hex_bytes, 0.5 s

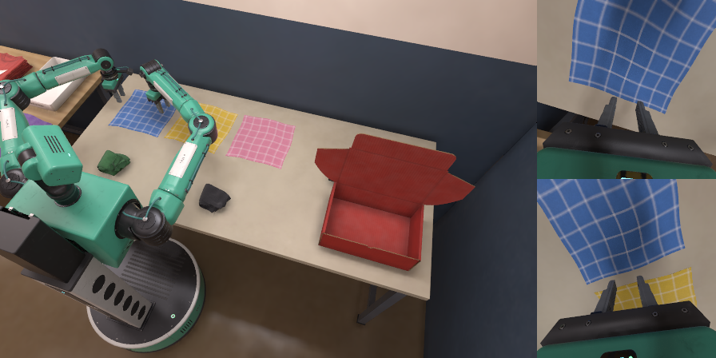R -474 1118 1113, -1 100 -1, 48 1 88, 38. L -695 1121 1183, 0 100 -1, -10 -1 -100, 35. Base. Camera 2019, 1 84 54, 100 -1 0

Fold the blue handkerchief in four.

9198A58658097F65B9AEA804725876805815A59AD8800800800
